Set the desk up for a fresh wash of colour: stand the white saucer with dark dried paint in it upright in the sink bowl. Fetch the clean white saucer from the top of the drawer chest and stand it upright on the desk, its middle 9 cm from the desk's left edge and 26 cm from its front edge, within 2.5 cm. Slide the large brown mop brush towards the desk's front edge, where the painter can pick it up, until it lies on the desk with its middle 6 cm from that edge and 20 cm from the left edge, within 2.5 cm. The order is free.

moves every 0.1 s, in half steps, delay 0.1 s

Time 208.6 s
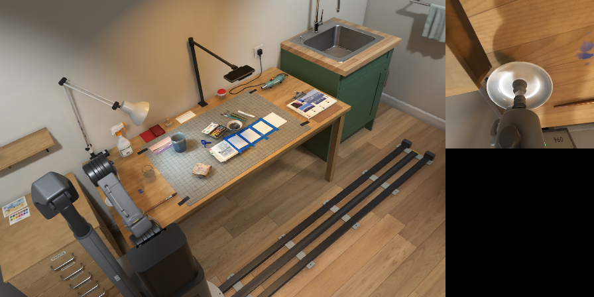C543 R324824508500600500581500558000e359712458

R534542506
R517540503
R506532500
R501522499
R500514500
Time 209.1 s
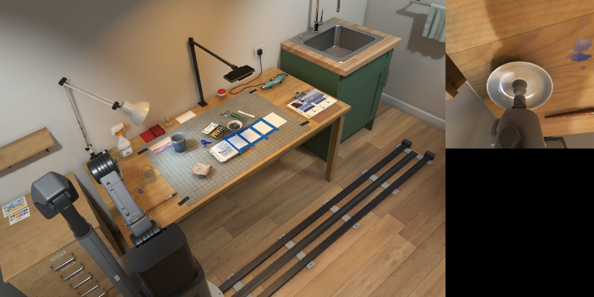C543 R332833510500600500581500558000e359715463

R500506500
hold
hold
R500502500500500500530
R500496500
R500480500
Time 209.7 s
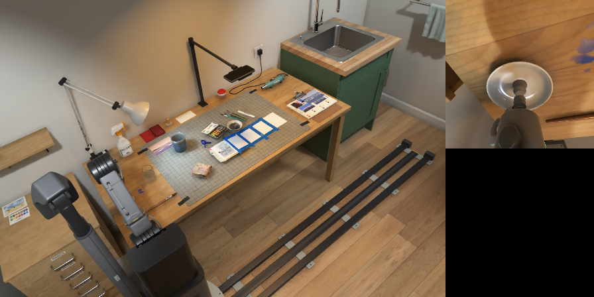C543 R332835510500600500581500558000e359716463

R503464500
R513458502
R525460503
R547472505
R566488505
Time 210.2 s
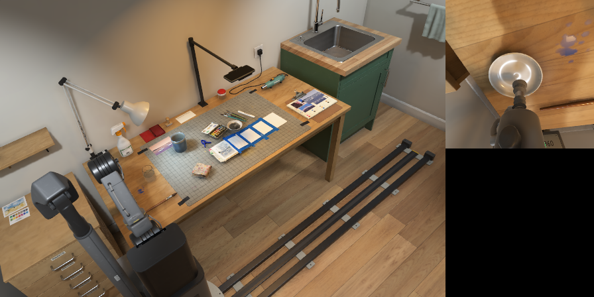C543 R335826510500600500581500558040e363711459

R582500506
R592504508
R596504509
R593504509
R582504506
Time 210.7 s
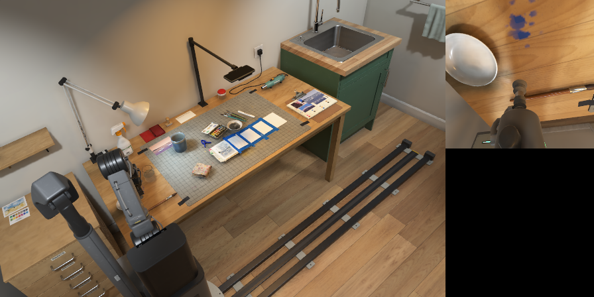C543 R358825512500600500581500558040e374707460

R566504505
R548502503
R531500503
R516500502
R507500501
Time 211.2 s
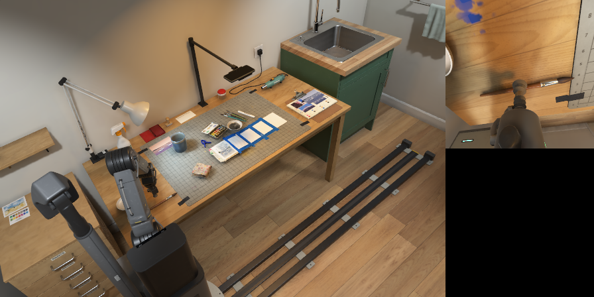C543 R375826513500600500581500558040e381706461

hold
hold
hold
R515504510
R531510520
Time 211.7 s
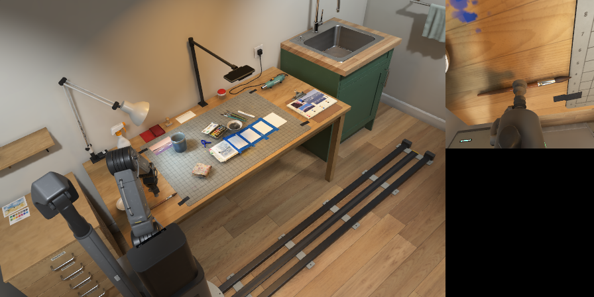C543 R376826514500600500581500558040e382706461

R541514527
R541518530
R529530522
R517538509
R511528492
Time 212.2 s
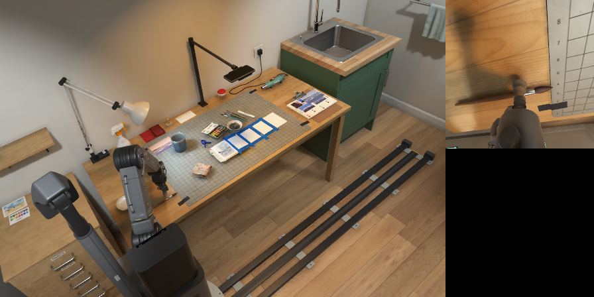C543 R385831520500600500581500558040e385711469

R512514477
R506504469
R498500466
R490500465
R488500465
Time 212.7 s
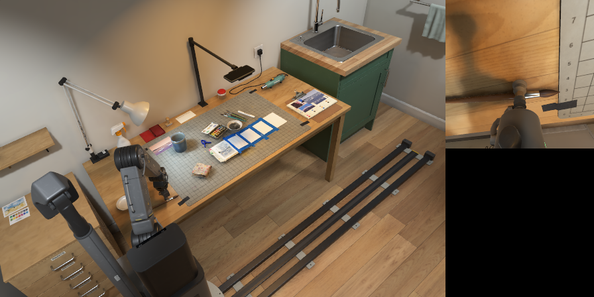C543 R387835514500600500581500558040e386711469

R488500465
R488500465
R489500472
R492500477
R496500484
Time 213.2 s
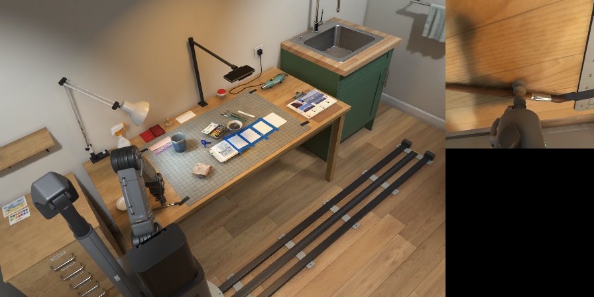C543 R383835504500600500581500558040e385708464

hold
hold
hold
R492500489
R483500477
R480500474
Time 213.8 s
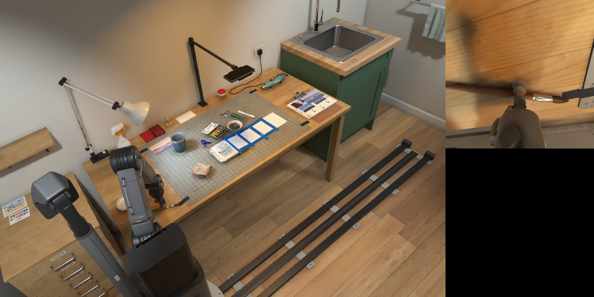C543 R382835502500600500581500558040e384707463

R480500474
R482500473
R485500473
R499500473
R513500473
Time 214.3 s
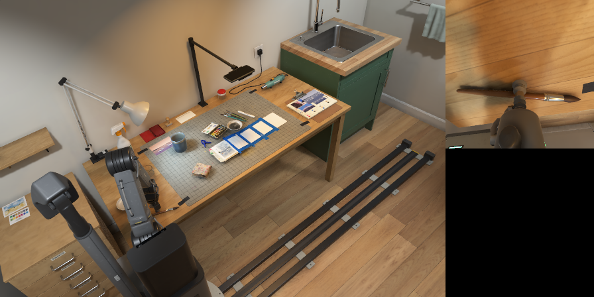C543 R377835494500600500581500558040e382705460

R517500478
R514498483
R506480497
R497460508
R496442507
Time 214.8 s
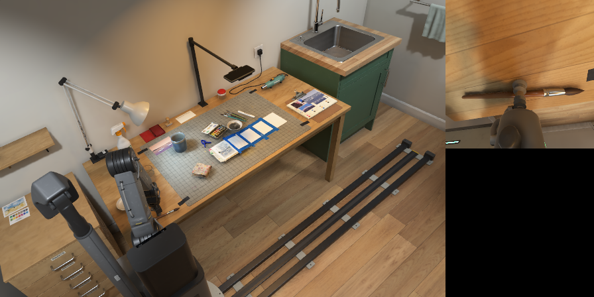C543 R380833490500600500581500558040e384703456

R497434503
R500446500
R500464500
R500482500
R500492500
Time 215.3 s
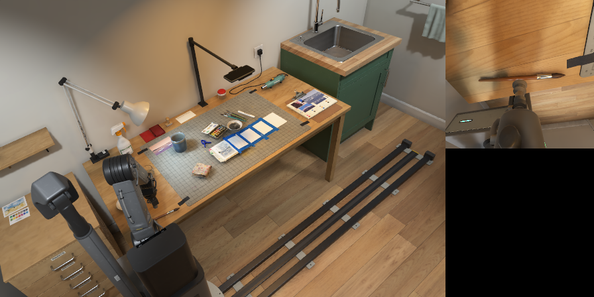C543 R380819490500600500581500558040e388697441

hold
hold
hold
B500499500
B500496500
B500491500
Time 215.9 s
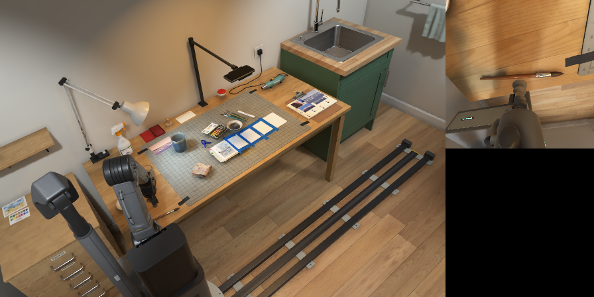C543 R380818490500600500581500558040e388697441

B500487500
B500483500
B501479500
B501475500
B500471500
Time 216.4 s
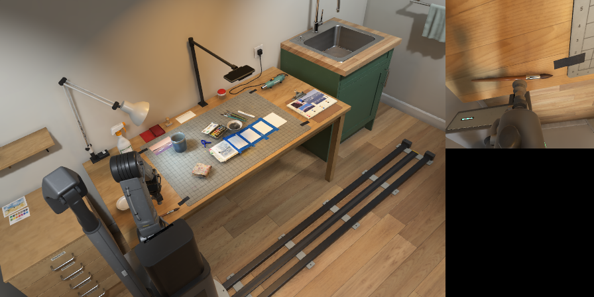C543 R386818495500600500581500558040e394697445

B500467500
B500463500
B501459500
B501456500
B500453500
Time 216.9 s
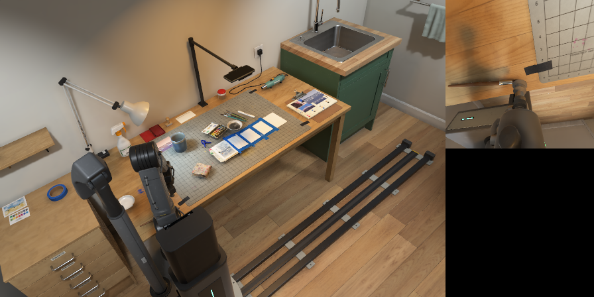C543 R402818507500600500581500558040e410697457

B501449499
B501446499
B501443500
B501441500
B500439500
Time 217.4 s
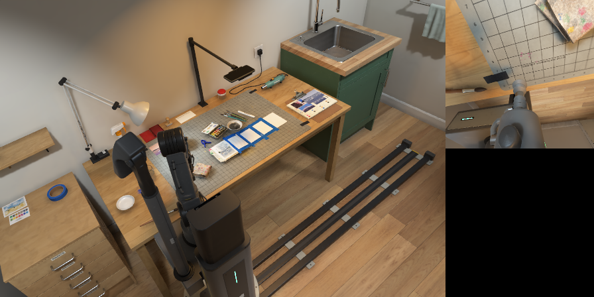C543 R425818524500600500581500558040e433697474

B501436500
B502434500
B501432500
B501431500
B501430500
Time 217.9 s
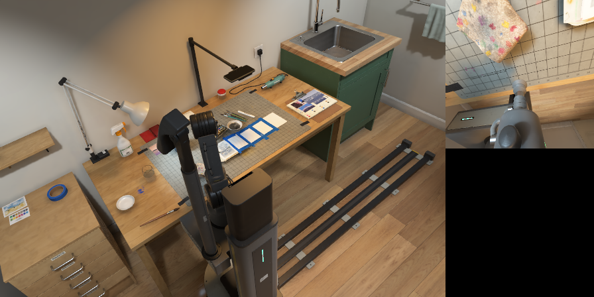C543 R454818546500600500581500558040e463697496

R499500501 B501429500
B501427500
B501427499
B502427499
B501427500
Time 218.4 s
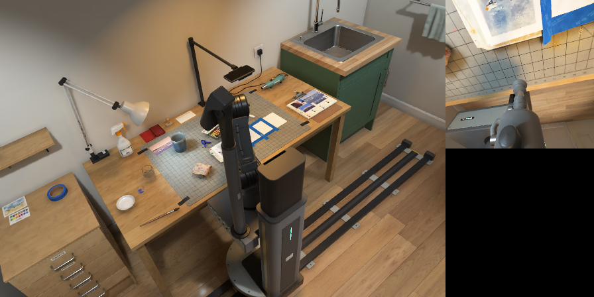C543 R487818570500600500581500558040e495697520

B501427500
B501427500
B501428500
B502429500
B501430500
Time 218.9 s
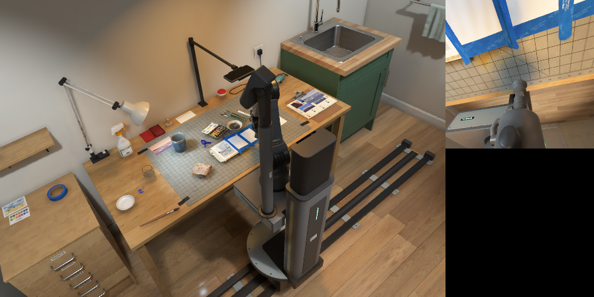C543 R520818594500600500581500558040e528697544

B501432500
B501434499
B501435499
B501437500
B501440500
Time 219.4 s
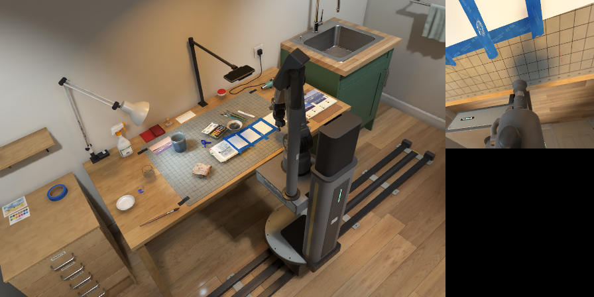C543 R548818614500600500582500558040e559697567

B502443500
B501445500
B500448500
B501451500
B501455500
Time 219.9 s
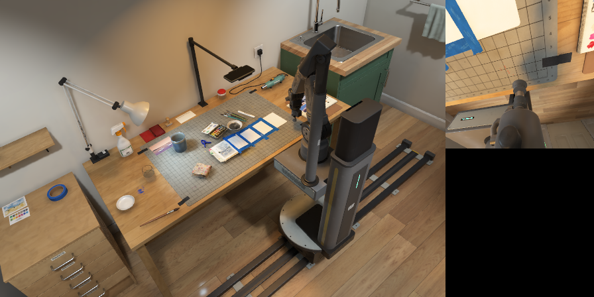C543 R577818636500600500582500558040e585697585

B500458500
B501461500
B501465500
B500470500
B501474500
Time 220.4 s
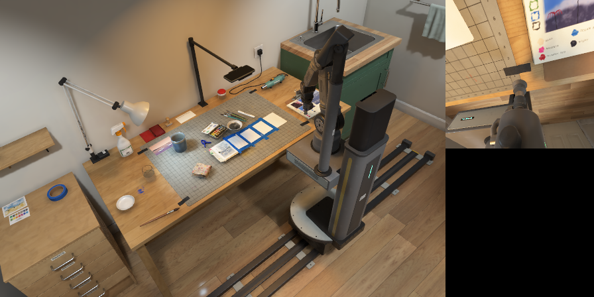C543 R595818649500600500582500558040e603697599

B501477500
B500481500
B500485500
B500490500
B500494500
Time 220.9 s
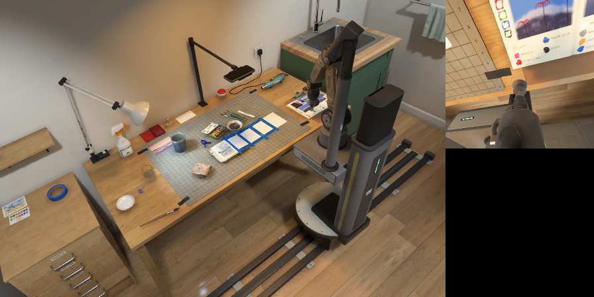C543 R604818656500600500582500558040e613697606

hold
hold
hold
hold
R480500500
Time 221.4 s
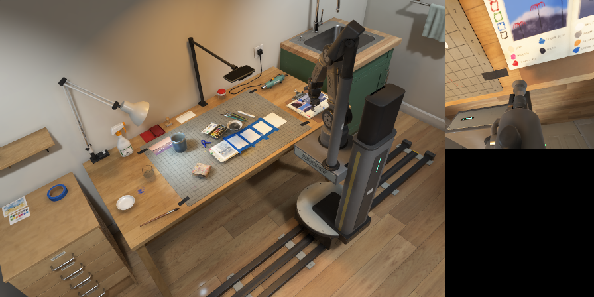C543 R606818657500600500582500558040e614697607

R455500497
R429500496
R410500496
R400500495
R395498493
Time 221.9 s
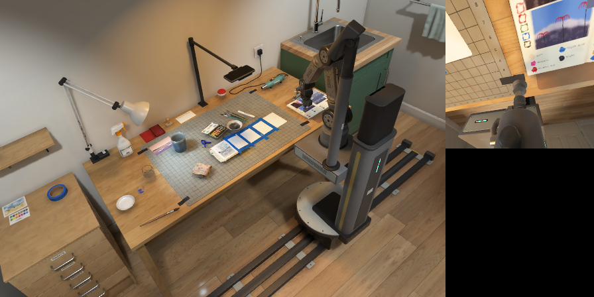C543 R591818657500600500582500558040e609698608

R394498495
R393500496
R394500495
R394500495
R394500495
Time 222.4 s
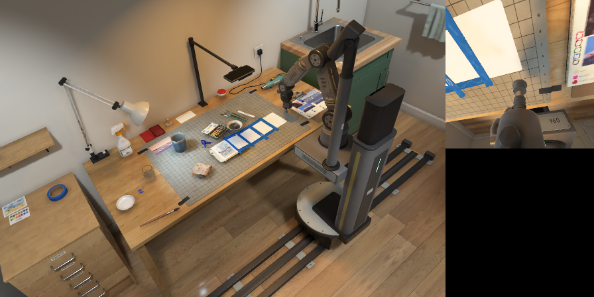C543 R561817655500600500582500558040e597701611

R394500495
R394498495
R394498495
R394500495
R394500495
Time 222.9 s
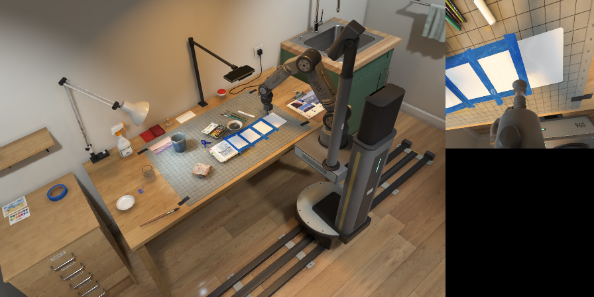C543 R531817654500600500582500558040e583709614

R394502495
R394506495
R394510495
R400512495
R411514495
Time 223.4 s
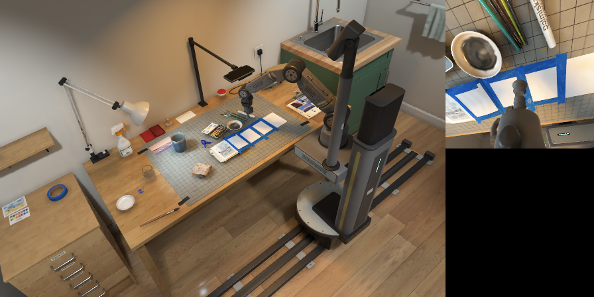C543 R504818652501600500582500558040e566722617

R424516496
R445512498
R467508498
R483504500
R492502500
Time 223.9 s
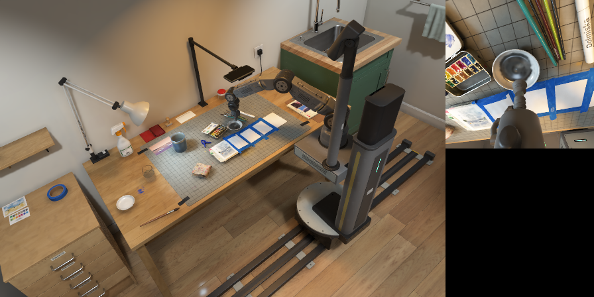C543 R483822651500600500582500558040e555736617

hold
hold
hold
R500520500500500500460
R499540499
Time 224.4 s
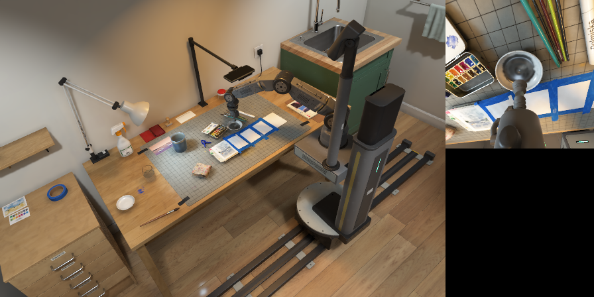C543 R482822651500600500582500558040e555737617

R497548500
R499544499
R499534499
R499522499
hold
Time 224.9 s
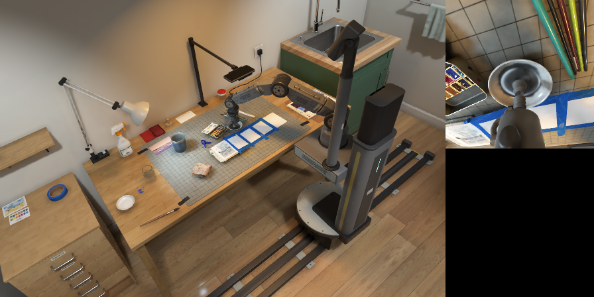C543 R482834651500600500582500558000e552743618

R500502500
hold
hold
R501482501
R501462501
R506444506
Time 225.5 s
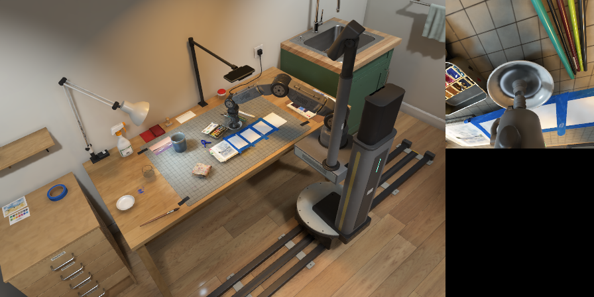C543 R482831651500600500582500558000e552743618

R514436511
R522438520
R528448526
R538458536
R548464546
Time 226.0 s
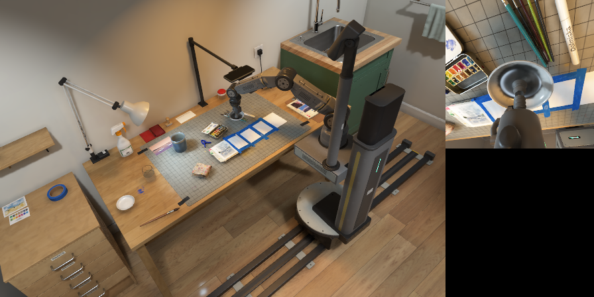C543 R487816656500600500582500558000e558733619

R559470554
R567472560
R571472564
R573472566
R571472567
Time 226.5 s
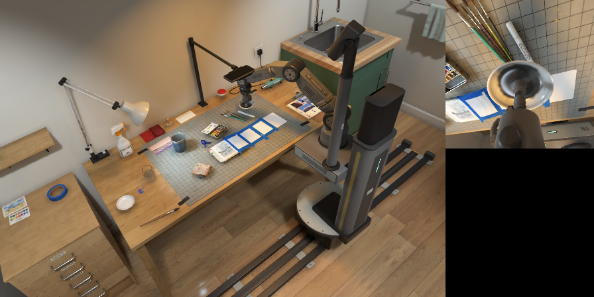C543 R503808670500600500581500558000e568724624

R573470566
R573472566
R573472566
R571472567
R571470567
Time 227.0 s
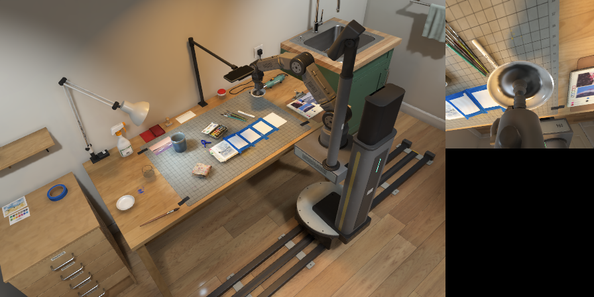C543 R525800691500600500581500558000e579719629

R571472567
R573472566
R573472566
R573472566
R573472566
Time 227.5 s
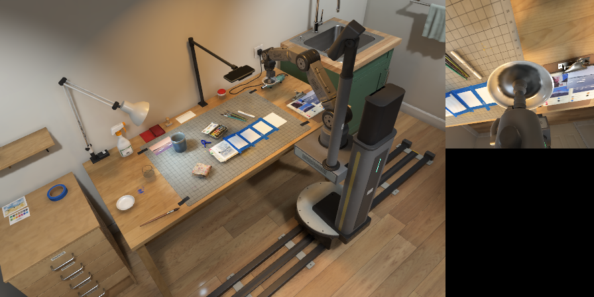C543 R546792710500600500581500558000e588719636

R571472567
R571472567
R569474564
R562476554
R550480546
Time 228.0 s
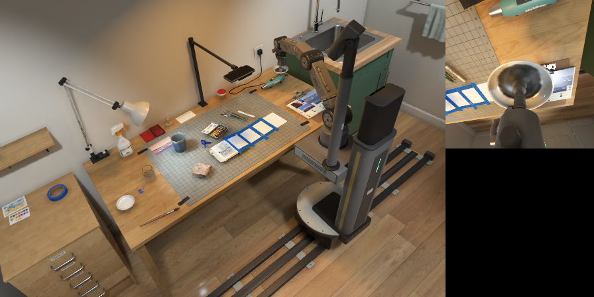C543 R566784728500600500581500558000e595724645

R536486534
R524492521
R513494510
R504496504
hold
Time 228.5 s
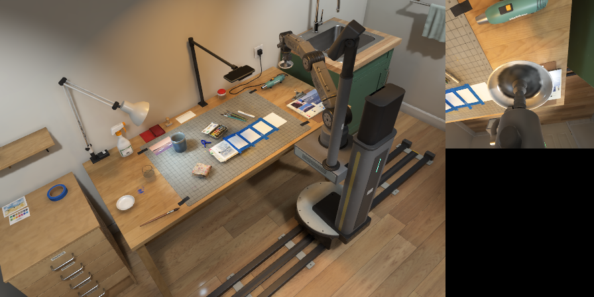C543 R573781735500600500582500558000e599729651

hold
R500500500
B500496500
B501488500
B501479500
B500470500
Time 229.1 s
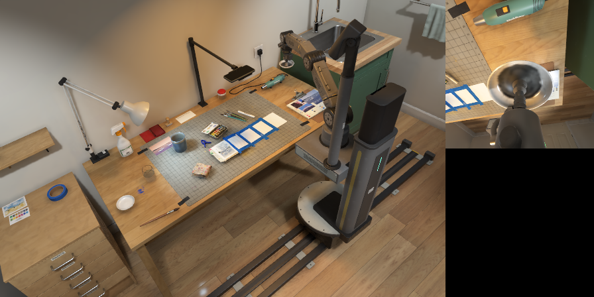C543 R576781737500600500582500558000e600730653

B500463501
B501456501
B502450501
B501444500
B500440500
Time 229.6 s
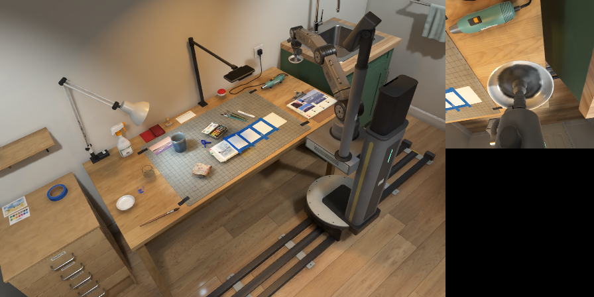C543 R595781751500600500581500558000e618730666

B501437501
B502434501
B501433501
B500432501
B501433501
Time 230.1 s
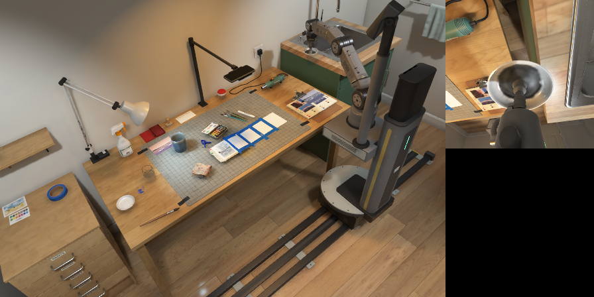C543 R624781772500600500581500558000e647730687

B501435501
B501438500
B501442500
B500448501
B500454501
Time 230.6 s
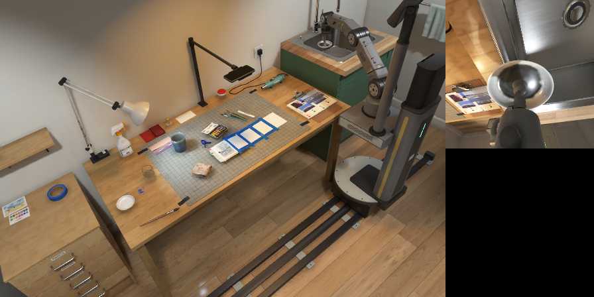C543 R652781793500600500581500559000e675730708

B501460500
B501467500
B500474500
B500483500
B500492500
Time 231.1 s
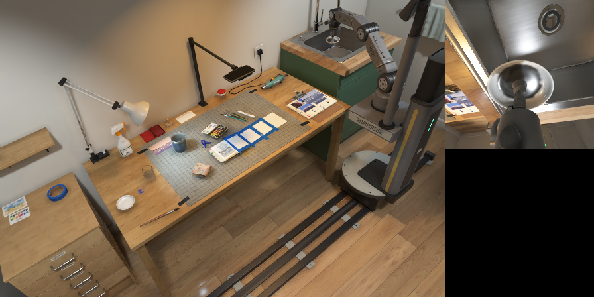C543 R667781804500600500581500559000e692730720

hold
hold
hold
hold
R507518504
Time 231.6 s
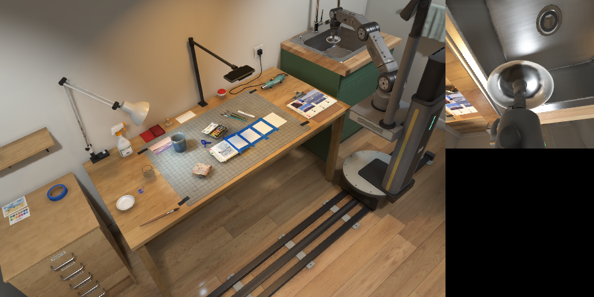C543 R667781805500600500581500559000e694730721

R513538507
R515562510
R515582510
R514596509
R510600504
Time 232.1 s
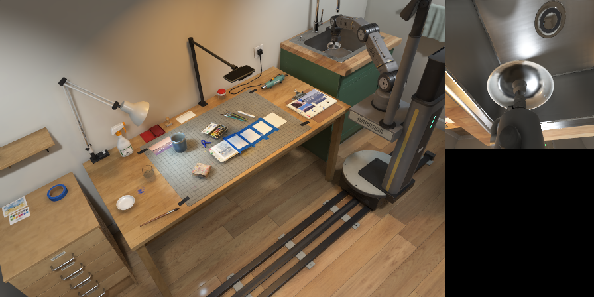C543 R671797807500600500581500559000e694733724

R504600501
R501598501
R500590500
R500578500
R500560500
